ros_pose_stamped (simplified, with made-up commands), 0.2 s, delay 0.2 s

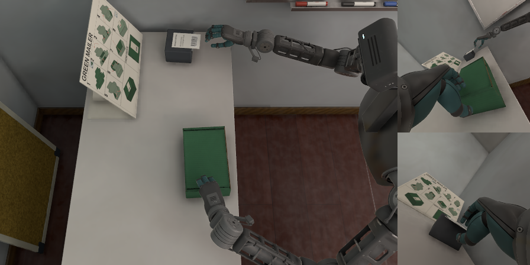R 568 -507 858, 81 -12 -58, 57 -8 82, 27, tips 15 26 124, 21 68 125, 4 68 125, -13 69 122. L 578 140 875, 11 -35 -93, -31 88 -36, 50, tips 15 -15 124, 21 -79 125, 4 -79 125, -13 -80 122. Base. Camera 615 545 2147, 0 -44 -90, -100 0 0
right_pose: {position: {x: 0.5679, y: -0.5065, z: 0.8576}, orientation: {x: 0.671, y: 0.582, z: 0.299, w: 0.348}}
right_gripper: {position: 0.0274}
right_thumb: {thumb_x: 0.0153, thumb_y: 0.0259, thumb_z: 0.1243}
right_index: {index_x: 0.0207, index_y: 0.0683, index_z: 0.1253}
right_middle: {middle_x: 0.0041, middle_y: 0.0683, middle_z: 0.1250}
right_ring: {ring_x: -0.0130, ring_y: 0.0694, ring_z: 0.1217}
left_pose: {position: {x: 0.5779, y: 0.1404, z: 0.8748}, orientation: {x: -0.163, y: 0.969, z: -0.183, w: 0.028}}
left_gripper: {position: 0.0496}
left_thumb: {thumb_x: 0.0147, thumb_y: -0.0146, thumb_z: 0.1243}
left_index: {index_x: 0.0210, index_y: -0.0790, index_z: 0.1254}
left_middle: {middle_x: 0.0040, middle_y: -0.0793, middle_z: 0.1253}
left_ring: {ring_x: -0.0128, ring_y: -0.0803, ring_z: 0.1218}
base: {forward: 0.0000, left: 0.0000, turn_left: 0.000}

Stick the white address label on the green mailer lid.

right_pose: {position: {x: 0.6164, y: -0.5111, z: 0.8585}, orientation: {x: 0.671, y: 0.582, z: 0.299, w: 0.349}}
right_gripper: {position: 0.0271}
right_thumb: {thumb_x: 0.0154, thumb_y: 0.0257, thumb_z: 0.1243}
right_index: {index_x: 0.0206, index_y: 0.0681, index_z: 0.1249}
right_middle: {middle_x: 0.0041, middle_y: 0.0685, middle_z: 0.1251}
left_pose: {position: {x: 0.5790, y: 0.1403, z: 0.8752}, orientation: {x: -0.163, y: 0.969, z: -0.183, w: 0.029}}
left_gripper: {position: 0.0494}
left_thumb: {thumb_x: 0.0147, thumb_y: -0.0147, thumb_z: 0.1243}
left_index: {index_x: 0.0209, index_y: -0.0785, index_z: 0.1256}
left_ring: {ring_x: -0.0130, ring_y: -0.0807, ring_z: 0.1218}
